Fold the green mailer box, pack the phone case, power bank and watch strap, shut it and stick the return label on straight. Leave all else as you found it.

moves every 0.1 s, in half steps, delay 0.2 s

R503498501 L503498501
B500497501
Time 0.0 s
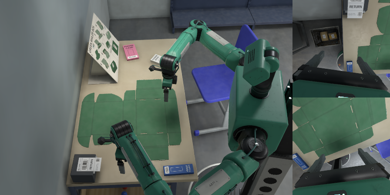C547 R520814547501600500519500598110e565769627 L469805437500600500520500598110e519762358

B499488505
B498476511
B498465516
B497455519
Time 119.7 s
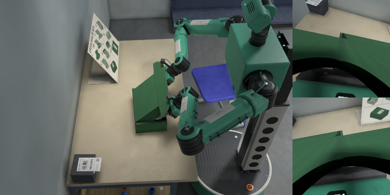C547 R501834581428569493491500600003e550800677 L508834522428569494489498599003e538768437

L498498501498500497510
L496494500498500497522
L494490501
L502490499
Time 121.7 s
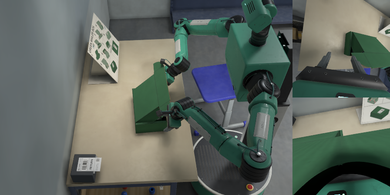C547 R502834581428569494491499600002e550799677 L514801488470589533499465594068e588747397

L493476611515504478500e410470555
L504496606510502485500e420482554
L520514581507500491500e449494535
L528528551
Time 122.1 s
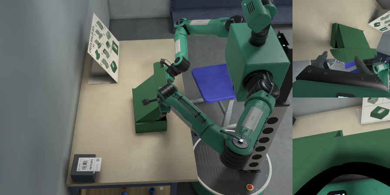C547 R502834581428569494491499600002e550800677 L510790507491587548493452587091e571740407

L525524523
hold
hold
hold
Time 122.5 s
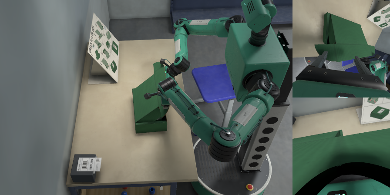C547 R502834581428569494491499600002e550799677 L514794520495586550491450586091e564739412

R499500498501500497510
R498496497501500497522
R496490498
R502490499
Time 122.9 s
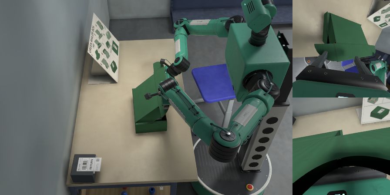C547 R501834581428570494491499600012e550800677 L514794520495586550491449586090e564739412

R535500505
R566510514499500498504e509486523
R556506544498498497500e526460552
R525492574496496493503e555446582
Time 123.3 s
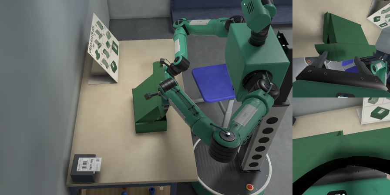C547 R503833581429570494491499600024e549799677 L514794520495586550491449586090e564739411

R506482594493494488500e581434599
R498472599492492486505e593420599
R491460600490490483500
R487450593489490477508
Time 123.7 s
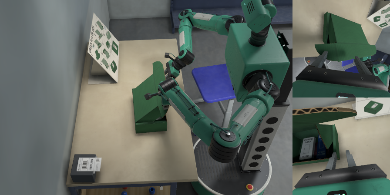C547 R511833594433574490488503599031e560789692 L514794520495586550491449586091e564739411

R480430569485490470500
R475412540482490464510
R472398516480488458500
R472392500478488455513
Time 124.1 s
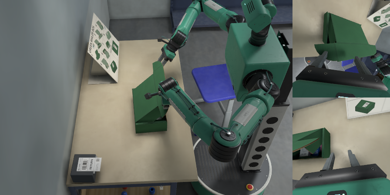C547 R507822614448582478482514597044e580771707 L514794520495586550491449586091e564739411

R480398474478488455500
R489412449479490457516
R499436419484494461500
R508456395488496468507e406492439
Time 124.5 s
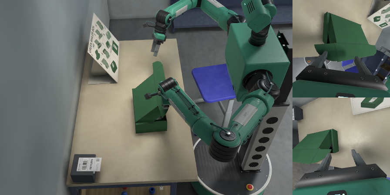C547 R501800614478589461482536592067e574764705 L514794520495586550491450586091e564739412

R519480389491498477500e418494439
R527500400495500484500e438504450
R537518432497500490500e468512473
R539530463
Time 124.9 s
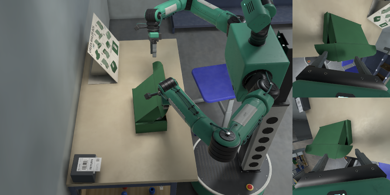C547 R502790594501588452490548587090e555763694 L514794520495586550491449586090e564739412

R525522488498500501500
R511506498
hold
hold
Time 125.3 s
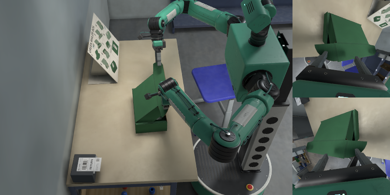C547 R508794584504587451492549586090e551765690 L514794520495586550491449586091e564739411

hold
hold
R502498499
hold
R503500498
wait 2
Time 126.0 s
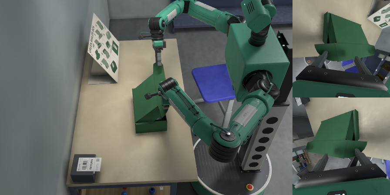C547 R508795584504587450491550586090e551765690 L514794520495586550491449586090e564739411

R502498499
R513514502 L514516501
R532542507 L533544501
R543566510499500498500 L547568500
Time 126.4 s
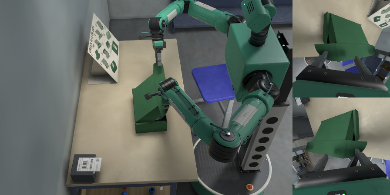C547 R508795584504587451491550586090e551765690 L514794520495586550491449586091e564739411

R543574510 L547574500e505522493
R538578510 L539578500
R531580510 L533582497
R525584506 L529584497
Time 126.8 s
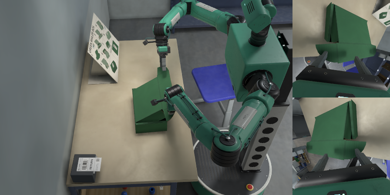C547 R516807586505587450492550586090e557770694 L522807520495586550491449586090e566744409

R519584505e515524505 L521584497
R514566504 L515566498
R508530502 L509532499
hold
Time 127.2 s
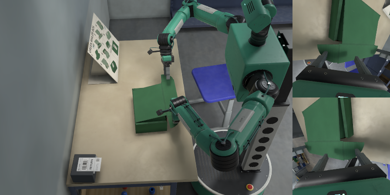C547 R521825587505586450492550586090e562776697 L528825519495586551491449586090e565751409

hold
hold
hold
hold
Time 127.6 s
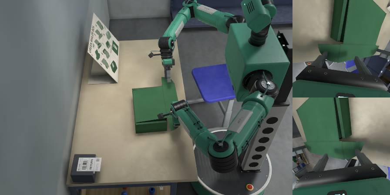C547 R522829587505587450492550586090e563777697 L529829519495586550491449586090e565753409

hold
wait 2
R503518498 L502518503
R504538495 L503538505500502500500
R504544491 L502544511e477514516
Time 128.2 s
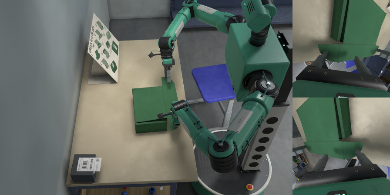C547 R522829587505587450492550586090e563777697 L529829519495586550491449586091e565753409

R505540485 L502542515
R506536478 L500536523
R508532470 L501530530500500500500
R508522463 L501520537
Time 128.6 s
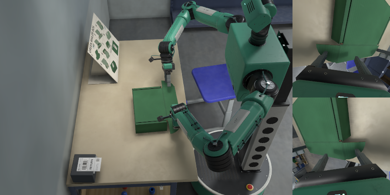C547 R522838586505587450491550586090e562781695 L529838521495586550492450586091e561756412

R507512461 L500514539
R505504474 L499506526
hold
hold
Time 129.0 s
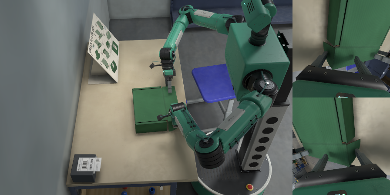C547 R523843578505587451492550586091e557785691 L528843529496587550492450586091e554760418

hold
R502498499 L503498501
hold
hold
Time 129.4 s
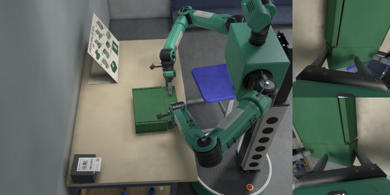C547 R524844577505587450492550586090e557786690 L528843530496586550492450586091e553760419

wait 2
R502504499 L502504499
R501510497 L502510496
R502514496 L502514496
R503512498 L501512497
R502510499 L502510499
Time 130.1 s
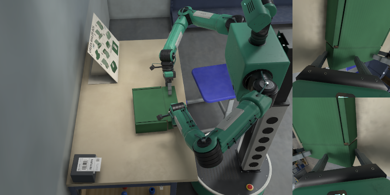C547 R523845577505587450492550586090e556786690 L528845529496586550492450586091e553761418

R502508499 L502508499
L503508501
R503502501
hold
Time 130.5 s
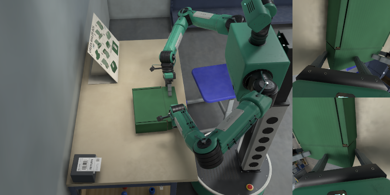C547 R523847577505587450492550586091e557787689 L528847529495586551492449586091e553762418

hold
hold
R502502499
R502504499
L502504499
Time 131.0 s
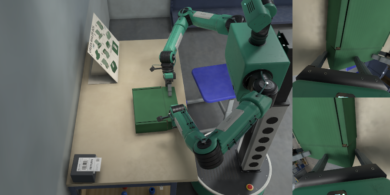C547 R524847577505586450491550586091e557788689 L528847529495586551492449585091e553763418

hold
hold
R502504499
L502506499
hold
R502504499
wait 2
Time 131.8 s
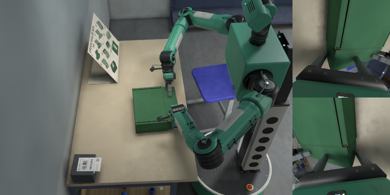C547 R524848577505586449491551586091e557788689 L528847529495586551492448585091e554763418

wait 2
R502506499499500498500 L503506501500500500500
R502506499497500499500 L503506501502500499500
R501506497495502499500 L501506502504500500500
R501506497495502499500 L501508502504500500500
R501506497495500499500 L501508502504498500500e498502501
L503506501504498500500
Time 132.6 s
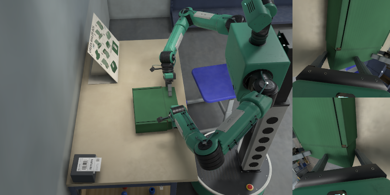C547 R524848577505584447492554584091e558788690 L528847529495584554493446584092e555764417

R500502500503500501500 L502502499497500499500
R500498500510502501500 L501500497489500497500
R501498502513502502500e481488488 L501498497485500497500
R501498502513500502500 L503498498486500499500
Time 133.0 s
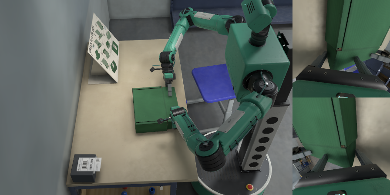C547 R524848577505583445492555583091e559789691 L528848529494583556493444582091e555764417

R501498502509500499500 L502498499
L502502499
R502506499 L502506499
R502510499 L502510499
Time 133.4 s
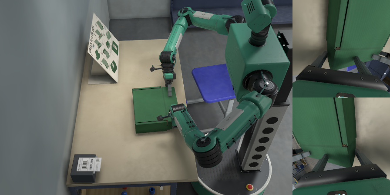C547 R524847577504587451492549587091e556787689 L528847529495587549493450586091e552761419

L503510501
R502506499
hold
hold
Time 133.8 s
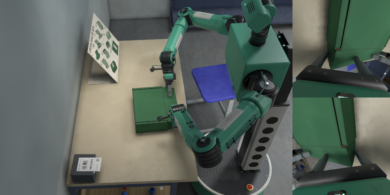C547 R524848577504587451492549587090e556788689 L528848529495587550493450586091e552762419

R500518500 L502518499496500498500
R500528500 L502528499
R502524499 L502524499
hold
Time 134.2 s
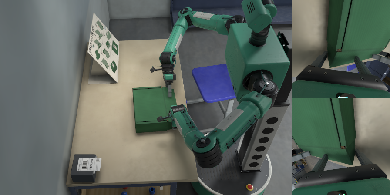C547 R524850577504587451492550587091e556788689 L529849529495587550493450586091e552763419

hold
hold
hold
hold
hold
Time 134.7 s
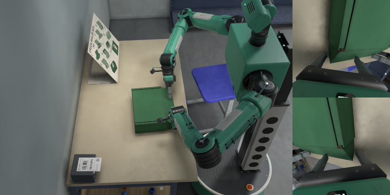C547 R524852577505587451492549587091e556789689 L529851529496587549492450587091e552764420

R498456501517500502503 L497454502482498497503
R497414499533500504500 L490410503466498497506
R502408487537500508496 L470404508464500498500e453408555
R514434469536502514478 L448430510470500497503e454426564
R528468444535504521500 L418458514476500498500e452454572
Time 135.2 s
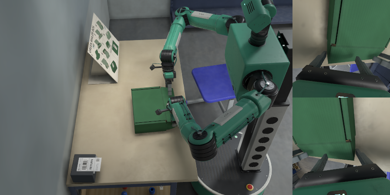C547 R523841577503593464491536593094e551785686 L527840529496593536491464593097e548756423

R536502428536504525488 L395482515480500498503e454482568
R536530428531502526500 L385494517485500497500e455498573
R530542441522502522500 L383496518486500499503e457504576
R520530467512502512500 L383496518484500500500e458508583
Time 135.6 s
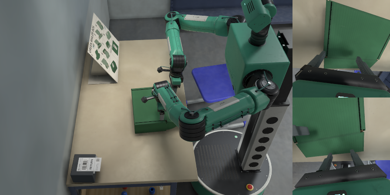C547 R529837564487599490490508599060e534780666 L507832533499598519491481598103e538745438

L384496519484500500503e459514589
L387498520486500499500e463520591
L391506520487500501500e466526596
L420532517489500502500e473536585
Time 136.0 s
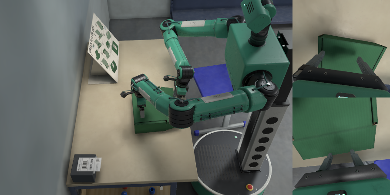C547 R532842558479598498491500600060e527783650 L481832537500600507491493599109e530746455

L451558515492500502500
L479574508
L499578503
L506552499
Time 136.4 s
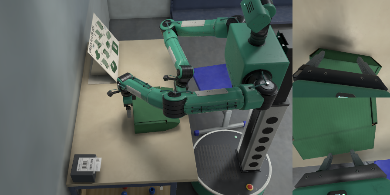C547 R532842558480598498491500600060e527783650 L466840541501600500491500600109e524753472

hold
L502500499
hold
hold
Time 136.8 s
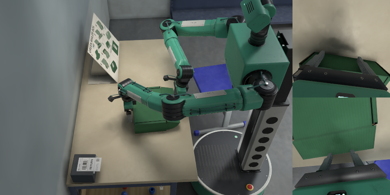C547 R532842558480598498491500600060e527783650 L466849541500600500491500600109e524760475

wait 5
L503498498
hold
hold
hold
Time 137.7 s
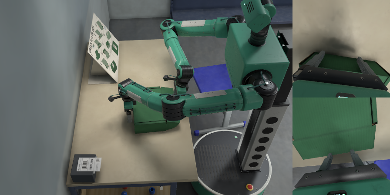C547 R532842558480598498491500600060e527783650 L466849541500600500491500600109e524760474

R496512500 L514498496
R490526499 L525498495
R483534498 L525498495e499494494
R476536495500498500500 L519498496
R465538495 L512498500
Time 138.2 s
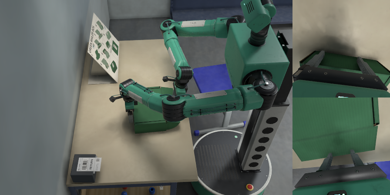C547 R530845558480598498491500600060e527784650 L469849541500600500491500600109e524760472

R453534495
R449524495 L508500502499502498500
R450516494
R459510496
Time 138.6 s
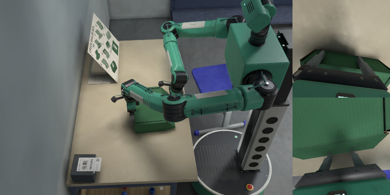C547 R524852558481598498490500599060e528787650 L470849540499600500490500599109e524758471

R467502496
R480496498
R486494499
hold
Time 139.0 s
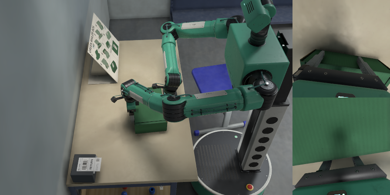C547 R517855557481598498489500599060e528787649 L470849540500600500490500599109e524758472

hold
hold
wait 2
R512476516500512500497 L497460502
R533452532499524494493 L481418495498506501495
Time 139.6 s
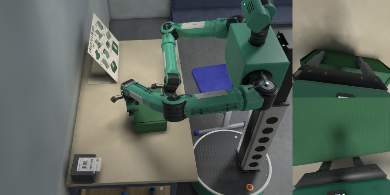C547 R516855557482598498489500599060e528787649 L469849540499600500489500599109e524758472

R533430545497536483500 L475408473494514506500e504454491
R515418554499544478495 L481434448487526510490e508454482
R493426555499548478500 L481466421480538517500e512466465
R475442552497552483494 L478492399475548521489e516476451
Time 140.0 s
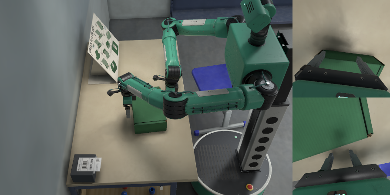C547 R521844564490600500509501600048e529784655 L465834536497600497497503600095e525751470

R458464550499556491500 L476504389473554525500e519478445
R447480547501558497495 L476504389473554525489e525478439
R442488548500558500500 L479504392472554523500e526484441
R439488547500558500495 L479504392472554523490e530500432
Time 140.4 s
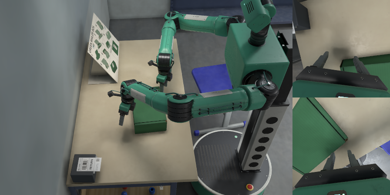C547 R514834576500600500547500588037e533779665 L460833515476596484530523592074e529744459

R438490548500558500500 L477504393473554525500e538518418
R439488547500558500495 L479504392473552525489e543534412
R439488547500558500500 L478502395471552526500e551544410
R441488546501558502495 L477500398471554526489e554540418
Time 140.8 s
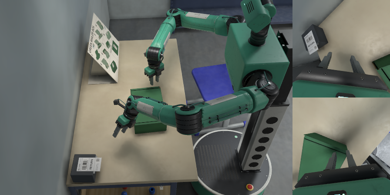C547 R501832586501600500581500559027e537777671 L454834491452585480557548567053e536743443

R439490547501558502500 L479502397471554526500e564542416
R443490545500554500500 L480502398473554525490e565538425
R468494528500532500500 L480502398473552525500e560526440
R490496511 L482500406475550524500
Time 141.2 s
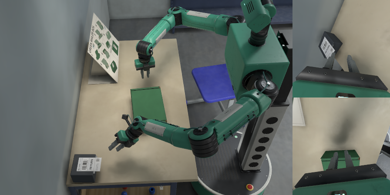C547 R487830597500600500598500519022e538776674 L449835469430570488565570529032e549751423

L493498444484532516500
R502498499501500502500 L498496480
R503500501
L500498504
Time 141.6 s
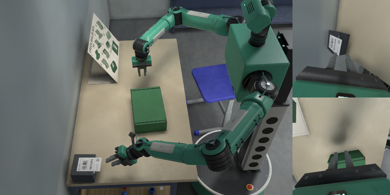C547 R484829599500600500599500510022e539776675 L446835453419559501559581500030e560755412

hold
L503498501500500500500
hold
hold
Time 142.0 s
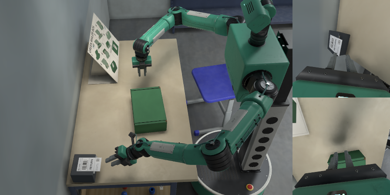C547 R484829599500600500600500510022e539776675 L445835453419559501559581500030e561756412

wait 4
L502496503
hold
hold
L503498501
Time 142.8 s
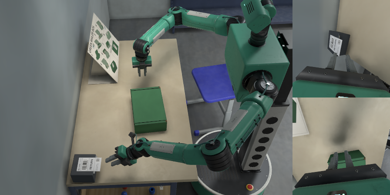C547 R484829599500600500600500510022e539776675 L445835453419559501559581500030e560756412

hold
L499500503
L482512506
L463526508500502500500
L454528508
L456522507
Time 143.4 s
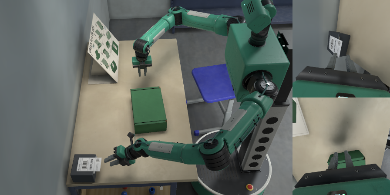C547 R484829599500600500600500510022e539776675 L443837454419559501559581500030e559756413

L459510505
L464502502498500501485
L478492501
L493488500500500500480
